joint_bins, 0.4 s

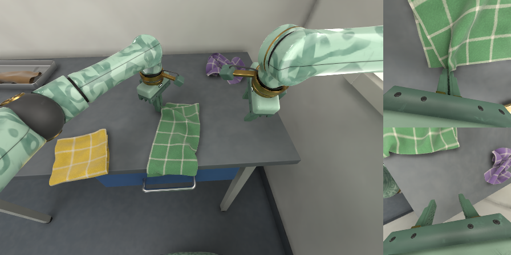R joints 114 41 -107 121 100 -89 20, 493 -154 986, 38 0 -93, 93 -2 38, 55. L joints 79 15 -70 62 104 -115 -37, 599 117 877, 0 1 -100, -88 47 0, 2. Torso joints 295. Base. Head 0 52. Camera 159 0 1323, 61 0 -79, 0 -100 0

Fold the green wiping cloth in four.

128 128 128 128 128 128 128 128 132 125 129 127 132 123 122 0 128 128 128 128 128 128
